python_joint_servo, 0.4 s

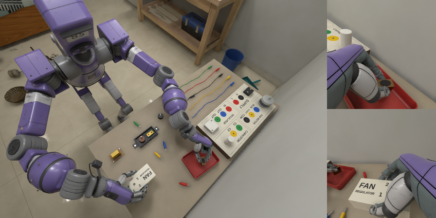R joints 113 42 -60 74 -90 53 -140, 708 -130 102, 0 71 -71, 100 -1 0, 51, tips 15 14 124, 21 80 125, 4 81 125, -12 81 122. L joints 111 20 -62 60 23 -62 112, 827 138 52, 59 -42 -69, -57 -82 0, 5, tips 15 -31 124, 16 -58 125, 6 -45 63, -10 -43 56. Torso joints 252. Base. Camera 784 -109 752, -34 35 -87, 66 75 4
right.servo_j([1.975, 0.728, -1.048, 1.296, -1.572, 0.925, -2.436])
right.gripper.move(0.051)
right.move_thumb(0.015, 0.014, 0.124)
right.move_index(0.021, 0.080, 0.125)
right.move_middle(0.004, 0.081, 0.125)
right.move_ring(-0.012, 0.081, 0.122)
left.servo_j([1.938, 0.350, -1.073, 1.047, 0.409, -1.076, 1.955])
left.gripper.move(0.005)
left.move_thumb(0.015, -0.031, 0.124)
left.move_index(0.016, -0.058, 0.125)
left.move_middle(0.006, -0.045, 0.063)
left.move_ring(-0.010, -0.043, 0.056)
torso.move(0.252)
base.move(0.000, 0.000, 0.000)

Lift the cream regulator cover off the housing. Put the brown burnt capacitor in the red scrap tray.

right.gripper.move(0.036)
right.move_thumb(0.018, 0.061, 0.107)
right.move_index(0.021, 0.052, 0.118)
right.move_middle(0.004, 0.065, 0.121)
right.move_ring(-0.012, 0.073, 0.121)
left.servo_j([1.908, 0.351, -1.074, 1.051, 0.385, -1.058, 1.973])
left.gripper.move(0.000)
left.move_thumb(0.020, -0.064, 0.110)
left.move_index(0.023, -0.024, 0.107)
left.move_ring(-0.010, -0.043, 0.055)
